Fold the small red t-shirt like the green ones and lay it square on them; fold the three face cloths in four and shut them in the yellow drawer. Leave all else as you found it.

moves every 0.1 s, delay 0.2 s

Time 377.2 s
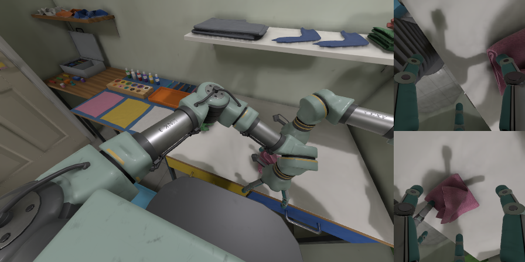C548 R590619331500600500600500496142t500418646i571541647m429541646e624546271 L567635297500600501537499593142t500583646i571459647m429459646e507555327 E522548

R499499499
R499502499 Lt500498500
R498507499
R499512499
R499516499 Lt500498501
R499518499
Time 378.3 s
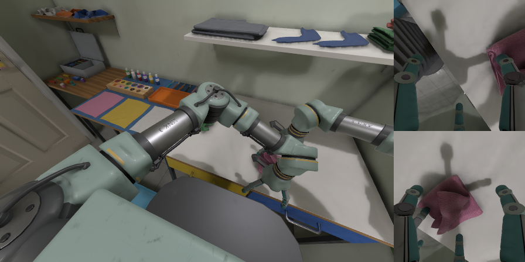C548 R591629331500600500600500496142t500418646i571541647m429541646e623552271 L567635297500600501537499593142t500583646i571459647m429459646e507554327 E522548

hold
Lt500497502
hold
hold
R502499498 Lt500497501
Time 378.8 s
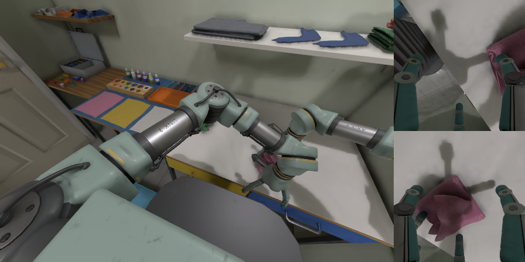C548 R590632331500600500600500496142t500418646i571541647m429541646e623554271 L567635297500600501537499593142t500582646i571459647m429459646e507554327 E522548

R505499496
R509500493 L498501499
R511500492
R512500491
R512500491
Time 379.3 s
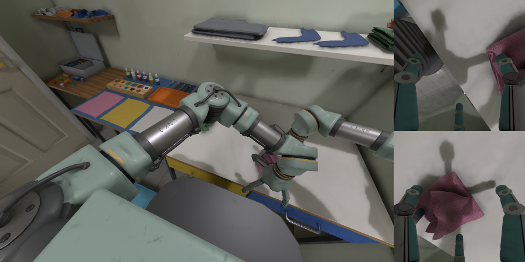C548 R593632330500600500600500496142t500418646i571541647m429541646e624554270 L567636297500600501537499593142t500582647i571459647m429459646e507554327 E522548

R513500492 L498501499
R513500494
R514499496
R515499497
R515500498
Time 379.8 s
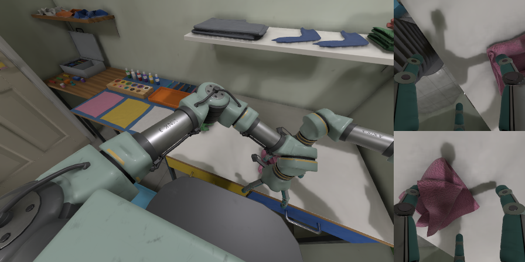C548 R599633327500600500600500496142t500417646i571541647m429541646e627554266 L567636297501600502537498593142t500582647i571459647m429459646e507555327 E522548

R515500498t500502501 Lt500497501
R515500499
R515500500
R515500500t500503501
R514500501t500502501 Lt500496501
